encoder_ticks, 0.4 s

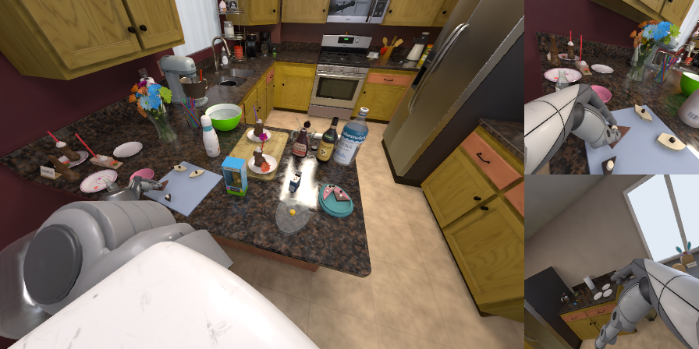R joints 15 100 47 132 -112 100 -52, 441 -393 668, 89 20 -41, 27 -95 13, 104, tips 9 -10 133, 25 112 135, 7 113 135, -11 113 131. L joints -55 39 23 101 -11 -24 141, 166 781 89, 72 12 -68, 17 -98 0, 0, tips 16 -37 135, 17 -61 136, 7 -47 75, -11 -44 66. Torso joints 914. Base. Head 43 45. Camera 109 57 700, 51 48 -71, 69 -73 0
2216,3185,2584,3549,770,3183,1459,104,9,-10,133,25,112,135,7,113,135,-11,113,131,1418,2486,2313,3202,1925,1778,3653,0,16,-37,135,17,-61,136,7,-47,75,-11,-44,66,914,0,0,2048,2542,2564

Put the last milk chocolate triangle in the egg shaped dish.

2216,3184,2584,3550,770,3184,1459,104,9,-10,133,25,112,135,7,113,135,-11,113,131,1437,2433,2268,3401,1897,1581,3608,0,16,-42,133,18,-55,134,7,-47,75,-11,-44,66,915,0,0,2048,2541,2564
